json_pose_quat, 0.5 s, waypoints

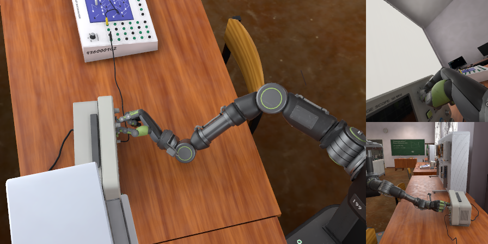R 529 -630 121, 88 -47 -10, -38 -80 47, 2, tips 15 37 113, 20 60 112, 6 50 66, -12 47 61, -25 44 55. Camera 975 200 1575, -35 -42 -84, -81 59 4
{"arm": {"position": [0.529, -0.630, 0.121], "rotation": [0.317, 0.742, -0.002, 0.591], "gripper": 0.002, "thumb": [0.015, 0.037, 0.113], "index": [0.020, 0.060, 0.112], "middle": [0.006, 0.050, 0.066], "ring": [-0.012, 0.047, 0.061], "little": [-0.025, 0.044, 0.055]}}

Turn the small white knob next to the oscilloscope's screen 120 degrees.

{"arm": {"position": [0.530, -0.629, 0.120], "rotation": [0.114, 0.674, -0.200, 0.702], "gripper": 0.000, "thumb": [0.020, 0.063, 0.100], "index": [0.025, 0.033, 0.099], "middle": [0.006, 0.050, 0.062], "ring": [-0.012, 0.047, 0.057], "little": [-0.025, 0.044, 0.053]}}
